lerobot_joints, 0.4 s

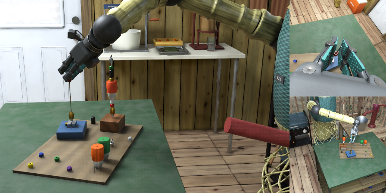R joints 112 10 66 78 69 88 106, 953 -2 232, 57 -48 -67, -64 -77 0, 13. Torso joints 574. Camera 857 1235 531, -12 -95 -30, -99 13 0
{"j1.pos": 112.2, "j2.pos": 10.3, "j3.pos": 65.5, "j4.pos": 77.8, "j5.pos": 69.1, "j6.pos": 87.6, "j7.pos": 106.3, "grip.pos": 12, "t1.pos": 574.2}

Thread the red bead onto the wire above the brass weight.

{"j1.pos": 107.6, "j2.pos": 9.7, "j3.pos": 62.7, "j4.pos": 78.6, "j5.pos": 65.7, "j6.pos": 85.0, "j7.pos": 111.1, "grip.pos": 9, "t1.pos": 574.3}
